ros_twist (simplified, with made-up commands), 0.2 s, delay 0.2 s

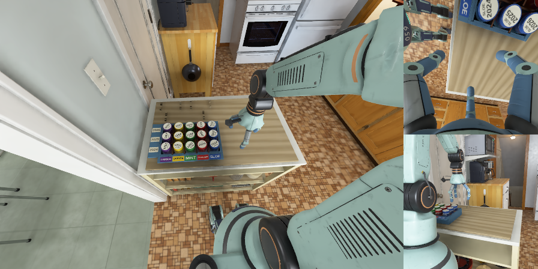R 335 7 199, 1 1 -100, 96 -27 1, 104, tips 0 -60 147, 52 30 147, -52 30 146. Base. Head -4 58. Camera 41 205 684, 53 -4 -85, -7 -100 0

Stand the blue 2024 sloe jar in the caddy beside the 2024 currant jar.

twist: {linear: {x: 0.000, y: 0.000, z: 0.000}, angular: {x: 0.00, y: 0.00, z: 0.00}}
gripper: {position: 0.105}
thumb: {thumb_x: 0.000, thumb_y: 0.000, thumb_z: 0.000}
index: {index_x: 0.000, index_y: 0.000, index_z: 0.000}
middle: {middle_x: 0.000, middle_y: 0.000, middle_z: 0.000}
cmd_vel: {linear: {x: 0.000, y: 0.000}, angular: {z: 0.00}}
head: {pan: 0.00, tilt: 0.00}
